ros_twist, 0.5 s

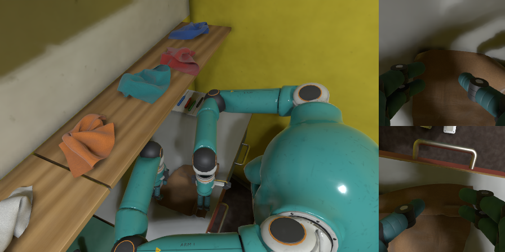R 300 71 881, 0 0 -100, -21 98 0, 40, tips 0 -29 145, 12 28 146, -12 28 146. L 476 96 873, 3 -2 -100, 7 -100 2, 39, tips 0 29 146, 12 -28 147, -12 -28 147. Base. Camera 141 428 1659, 34 -61 -71, -91 -42 -7

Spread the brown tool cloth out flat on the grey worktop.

right_twist: {linear: {x: -0.005, y: 0.018, z: -0.009}, angular: {x: 0.01, y: 0.01, z: -0.11}}
right_gripper: {position: 0.040}
right_thumb: {thumb_x: 0.000, thumb_y: 0.000, thumb_z: 0.000}
right_index: {index_x: 0.000, index_y: 0.000, index_z: 0.000}
right_middle: {middle_x: 0.000, middle_y: 0.000, middle_z: 0.000}
left_twist: {linear: {x: 0.007, y: -0.004, z: -0.004}, angular: {x: 0.03, y: 0.04, z: -0.12}}
left_gripper: {position: 0.039}
left_thumb: {thumb_x: 0.000, thumb_y: 0.000, thumb_z: 0.000}
left_index: {index_x: 0.000, index_y: 0.000, index_z: 0.000}
left_middle: {middle_x: 0.000, middle_y: 0.000, middle_z: 0.000}
cmd_vel: {linear: {x: 0.000, y: 0.000}, angular: {z: 0.000}}
